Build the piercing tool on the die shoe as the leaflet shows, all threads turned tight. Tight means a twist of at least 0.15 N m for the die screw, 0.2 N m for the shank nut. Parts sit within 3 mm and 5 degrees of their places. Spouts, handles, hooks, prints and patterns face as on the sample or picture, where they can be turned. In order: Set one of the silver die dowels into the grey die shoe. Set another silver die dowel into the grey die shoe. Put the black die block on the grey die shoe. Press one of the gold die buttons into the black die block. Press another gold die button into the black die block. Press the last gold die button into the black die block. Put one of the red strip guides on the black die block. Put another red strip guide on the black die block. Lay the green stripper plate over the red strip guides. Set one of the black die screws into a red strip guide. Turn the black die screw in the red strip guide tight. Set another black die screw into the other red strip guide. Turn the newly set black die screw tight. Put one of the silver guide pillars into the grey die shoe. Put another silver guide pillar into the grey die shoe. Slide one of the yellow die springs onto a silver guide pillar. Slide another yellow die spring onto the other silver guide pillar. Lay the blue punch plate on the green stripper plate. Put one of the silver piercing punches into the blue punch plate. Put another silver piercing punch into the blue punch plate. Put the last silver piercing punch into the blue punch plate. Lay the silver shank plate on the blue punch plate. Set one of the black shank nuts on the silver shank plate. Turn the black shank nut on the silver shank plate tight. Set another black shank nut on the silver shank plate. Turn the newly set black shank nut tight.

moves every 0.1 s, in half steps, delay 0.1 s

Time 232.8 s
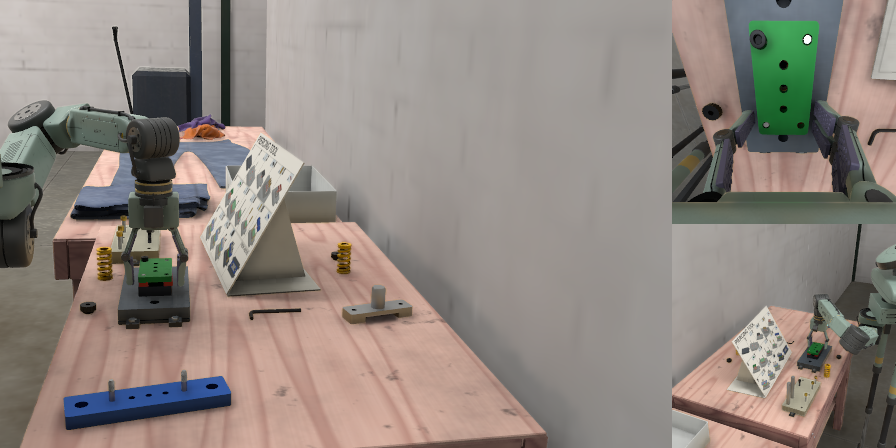C514 R421607568500600500598500520074e352553626

hold
R500500500500500500476
hold
hold
hold
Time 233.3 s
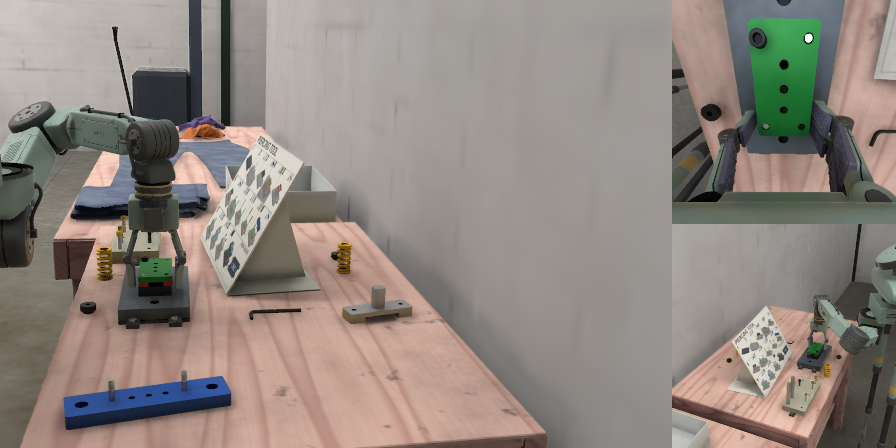C514 R421608568500600500598500520064e352553626

hold
hold
hold
hold
hold
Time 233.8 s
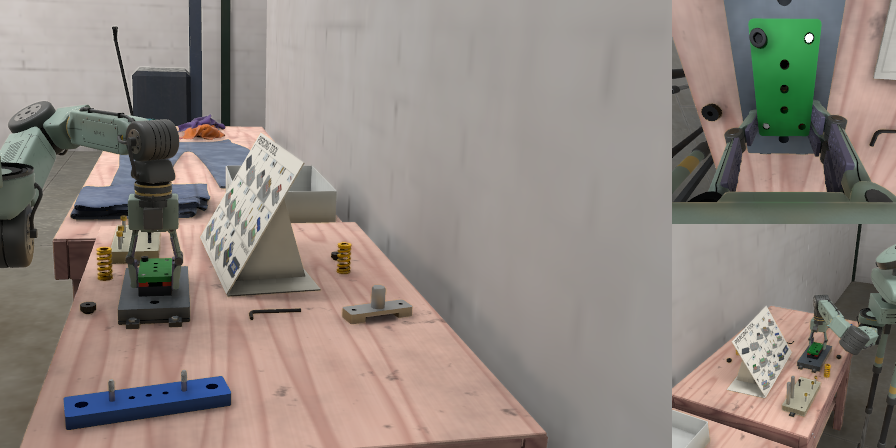C514 R421608568499600500598501520058e352553626

hold
R500500500500498500490
hold
hold
hold
hold
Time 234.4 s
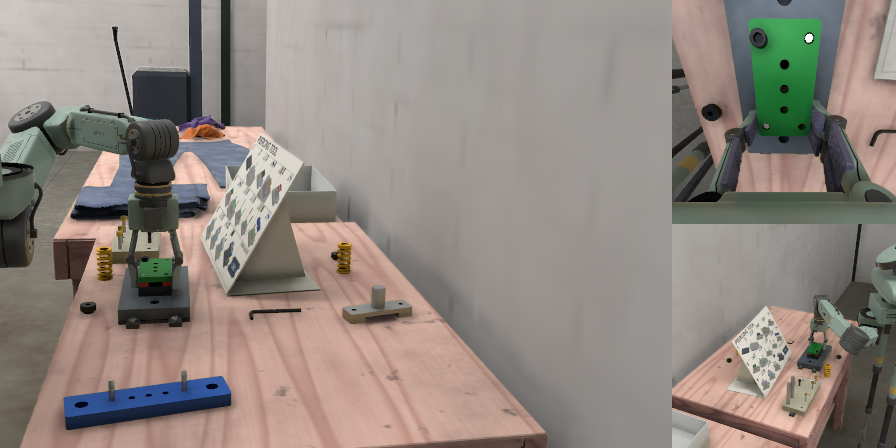C514 R421608568499600500598501520058e352553626

hold
R502500501500498500512
hold
hold
hold
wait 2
